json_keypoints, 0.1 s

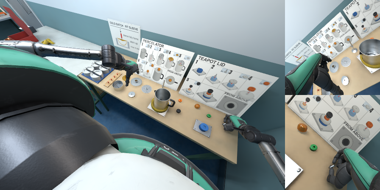R 516 -318 804, 10 2 -99, 98 14 10, 8, tips 18 30 106, 18 64 108, 6 43 74, -10 40 66, -21 39 59. L 386 296 1032, 1 0 -100, -100 1 -1, 70, tips 15 12 123, 15 -103 125, 6 -44 74, -10 -40 66, -21 -39 60. Base. Head 31 54. Camera 70 37 1433, 49 30 -82, 51 -86 -1
{"right": {"points": [504.1, -320.9, 923.5, 502.3, -320.0, 802.7, 530.1, -316.0, 805.6], "thumb": [17.5, 30.3, 106.4], "index": [17.8, 63.9, 108.1], "middle": [6.2, 43.1, 74.2], "ring": [-10.1, 40.3, 66.2], "little": [-21.4, 39.1, 59.4]}, "left": {"points": [384.8, 295.5, 1152.1, 341.0, 296.1, 1031.5, 431.5, 295.5, 1032.6], "thumb": [15.0, 12.2, 123.0], "index": [15.4, -102.7, 124.7], "middle": [5.7, -43.8, 74.4], "ring": [-9.9, -40.2, 66.0], "little": [-21.5, -38.7, 60.0]}, "base": [0.0, 0.0, 0.000], "head": [0.538, 0.947]}

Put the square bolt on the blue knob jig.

{"right": {"points": [503.9, -322.3, 924.2, 505.7, -320.9, 803.8, 526.3, -317.9, 805.9], "thumb": [17.5, 34.7, 106.4], "index": [17.8, 59.1, 108.1], "middle": [6.2, 43.2, 74.4], "ring": [-9.6, 39.9, 65.6], "little": [-20.9, 38.6, 59.3]}, "left": {"points": [384.8, 295.5, 1152.1, 341.1, 296.1, 1031.5, 431.3, 295.5, 1032.6], "thumb": [15.0, 12.3, 123.2], "index": [15.1, -105.9, 123.3], "middle": [5.7, -43.8, 74.3], "ring": [-9.9, -39.9, 66.2], "little": [-21.4, -38.7, 59.6]}}
